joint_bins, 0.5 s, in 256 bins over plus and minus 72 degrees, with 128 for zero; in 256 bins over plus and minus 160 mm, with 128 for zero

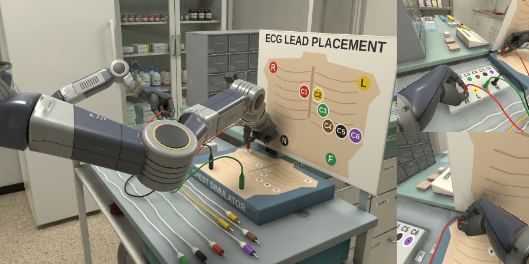R joints 22 75 -67 50 76 -48 33, 727 -72 80, 2 58 -82, 100 -3 0, 0, tips 13 38 125, 16 57 126, 7 45 62, -10 43 56, -22 42 51. L joints 49 57 -51 75 76 -71 14, 604 216 80, -6 -62 -78, -100 9 1, 0, tips 15 -36 124, 16 -58 125, 6 -45 64, -10 -43 58, -22 -41 52. Torso joints 526. Base. Camera 108 -844 422, 48 82 -31, 86 -51 -1

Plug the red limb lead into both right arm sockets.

128 127 128 127 128 129 127 0 128 128 128 128 129 128 128 128 128 128 128 128 128 128 128 128 127 128 127 128 129 127 0 128 122 126 129 133 126 128 128 127 127 128 127 128 128 128 128 128 128 128
